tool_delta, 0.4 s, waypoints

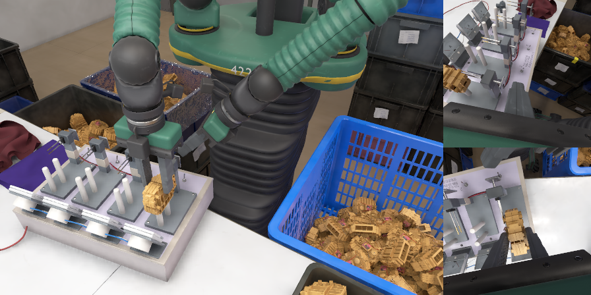R -131 487 487, 0 100 0, 93 0 -36, 34. L -93 515 626, -69 72 10, 26 11 96, 0. Camera 685, 0 63 78, 100 1 0

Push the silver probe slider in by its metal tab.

R500500505500500500490 L500500500500500500501
